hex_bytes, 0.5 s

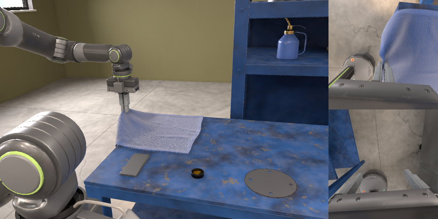R -123 339 245, 0 100 0, -29 0 -96, 110. L -165 376 1042, 0 100 0, 96 0 -30, 4. Camera 453, -1 35 94, 100 4 0

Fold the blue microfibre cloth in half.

7FF8018008008008000008037F1800800800800FFF
